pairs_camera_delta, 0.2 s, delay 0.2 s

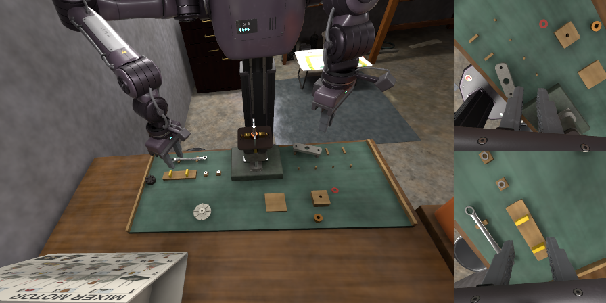R -166 26 701, 12 66 74, -42 71 -56, 38. L 256 -71 569, 12 67 73, -67 60 -43, 16. Base. Camera 623, -13 -66 -74

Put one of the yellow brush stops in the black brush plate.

R: position x=+21 y=+24 z=+37 rotation rx=-3.0 ry=-14.5 rz=-16.3 | L: position x=+59 y=+3 z=-25 rotation rx=+2.4 ry=+11.6 rz=+12.6 | base forward=+0 left=+0 turn_left=+0.0
